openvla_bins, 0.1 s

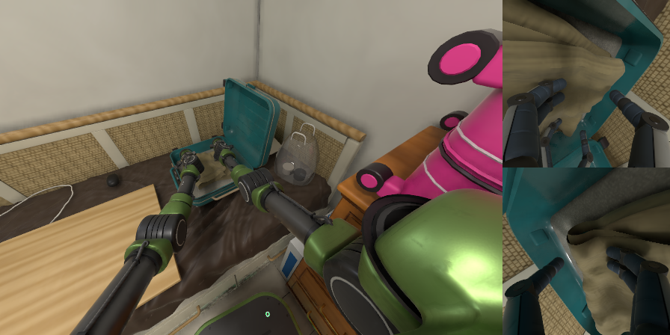R -217 -94 1045, -29 22 93, 16 97 -18, 63, tips 0 -42 146, 12 37 146, -12 39 147. L -339 -38 962, -18 12 98, -60 -80 -2, 65, tips 0 44 146, 12 -37 147, -12 -40 147. Base. Head -24 44. Camera 725, 0 -72 -70

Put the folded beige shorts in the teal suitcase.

128 128 127 128 128 128 160 128 128 128 128 129 128 128 128 128 128 127 127 128 128 128 150 128 127 128 128 128 128 128 129 128 128 128 128 128 128
